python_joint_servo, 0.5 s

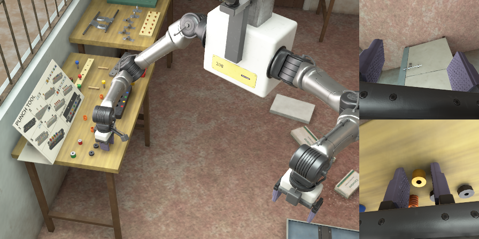R joints 27 41 -34 94 -132 95 -82, 495 -340 14, 0 0 -100, 94 33 0, 34. L joints 123 53 -119 63 108 -98 6, 577 511 436, 0 0 -100, 0 100 0, 94. Torso joints 366. Base. Camera 1327 685 1428, -57 -44 -70, -62 78 2
right.servo_j([0.463, 0.723, -0.591, 1.632, -2.305, 1.650, -1.431])
right.gripper.move(0.034)
left.servo_j([2.153, 0.926, -2.069, 1.101, 1.880, -1.709, 0.112])
left.gripper.move(0.094)
torso.move(0.366)
base.move(0.000, 0.000, 0.000)

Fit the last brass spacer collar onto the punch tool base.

right.servo_j([0.463, 0.723, -0.592, 1.631, -2.304, 1.650, -1.431])
right.gripper.move(0.000)
